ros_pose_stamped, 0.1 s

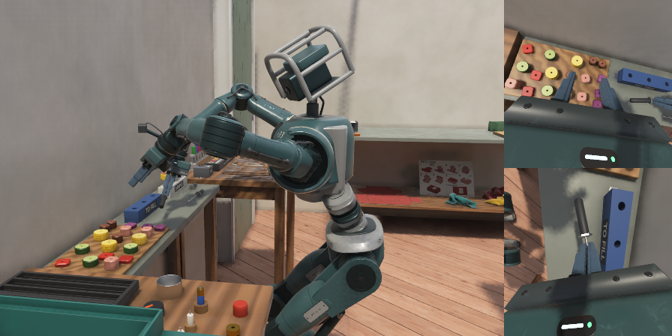R 529 -19 858, 22 33 -92, 92 25 31, 2. L 515 237 964, 68 2 -73, 2 -100 -1, 46. Base. Camera -26 1418 1264, 17 -96 -21, -99 -17 0
right_pose: {position: {x: 0.5293, y: -0.0193, z: 0.8585}, orientation: {x: -0.578, y: -0.791, z: -0.201, w: 0.007}}
right_gripper: {position: 0.0023}
left_pose: {position: {x: 0.5152, y: 0.2366, z: 0.9639}, orientation: {x: -0.930, y: -0.007, z: -0.367, w: 0.006}}
left_gripper: {position: 0.0457}
base: {forward: 0.0000, left: 0.0000, turn_left: 0.000}

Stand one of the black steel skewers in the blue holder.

right_pose: {position: {x: 0.5365, y: -0.0088, z: 0.8697}, orientation: {x: -0.501, y: -0.841, z: -0.190, w: -0.073}}
right_gripper: {position: 0.0004}
base: {forward: -0.0002, left: -0.0001, turn_left: 0.000}
